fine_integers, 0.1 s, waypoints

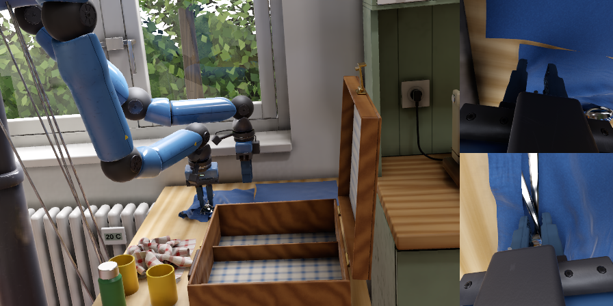R 444 37 18, 10 15 -98, 89 -46 2, 17. L 602 61 54, 0 0 -100, -54 -84 0, 26. Base. Camera -185 -1514 659, 41 87 -28, 89 -45 -10
44376,3664,1784,-26075,-15901,-2461,1673,60156,6114,5418,-30112,8865,86,2593,0,0,0

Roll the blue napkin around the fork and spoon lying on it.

44344,3725,1797,-26146,-15776,-2375,1172,60098,6178,5461,-30112,8865,87,2593,-5,11,8
